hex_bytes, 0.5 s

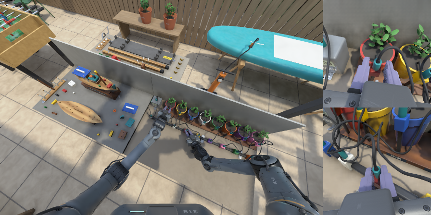R 212 897 185, -25 50 83, 96 0 28, 16. L 53 824 356, 33 50 80, 92 0 -38, 30. Base. Head 0 66. Camera 955, 0 91 41, 100 0 0

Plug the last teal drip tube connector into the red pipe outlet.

8368047828037E5807AD482E7FC781800800800AE8800800800800800
